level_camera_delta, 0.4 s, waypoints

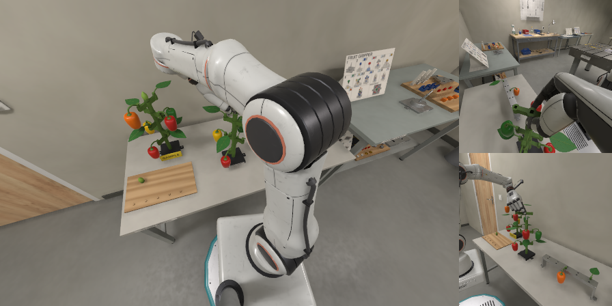R 24 382 547, 25 85 46, 88 -1 -47, 12, tips 22 41 177, 22 85 178, 10 64 89, -14 61 80, -31 60 72. Base. Camera 801, 0 80 60, 100 0 0

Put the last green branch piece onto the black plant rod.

R500503508500499500488t501513497i501489497m500500500r500500500l501499500
